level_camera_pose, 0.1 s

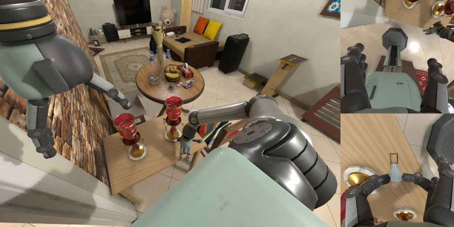R 91 800 412, -7 99 9, -2 8 -100, 21, tips 0 -23 129, 23 82 143, 0 16 131, -23 82 143. L -157 191 156, 0 100 0, 78 0 63, 126, tips 0 76 145, 23 -74 147, 0 -74 147, -23 -74 147. Base. Camera 862, 0 74 67, 100 0 0
R523700353493599509498508400021t500500500i500500500m500500500r500500500 L461548289500600500578500563126t500500500i500500500m500500500r500500500 B500500500

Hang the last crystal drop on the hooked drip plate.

R520693352492599512468509406006t500504499i500501500m500496498
